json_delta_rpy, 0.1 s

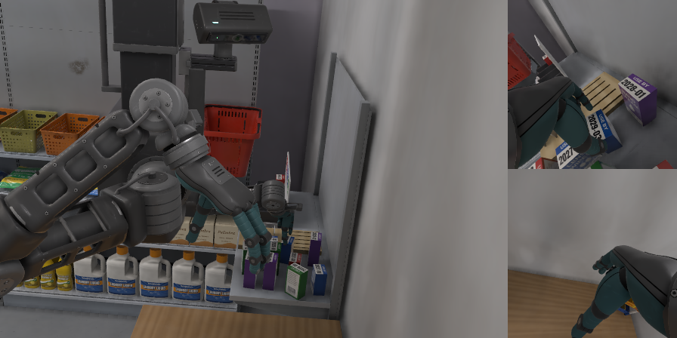R 174 -491 564, 1 0 -100, 87 -49 1, 96, tips 15 -12 123, 21 106 124, 4 106 125, -13 107 122. L 410 363 94, 13 -5 -99, -33 -94 0, 39, tips 15 -10 124, 15 -83 125, 6 -44 74, -10 -40 66. Base. Camera 152 -1132 953, 8 92 -38, 100 -6 7

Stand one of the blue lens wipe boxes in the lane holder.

{"left": {"position": {"x": -0.1, "y": -0.2, "z": -6.1}, "grip": 0.41}}
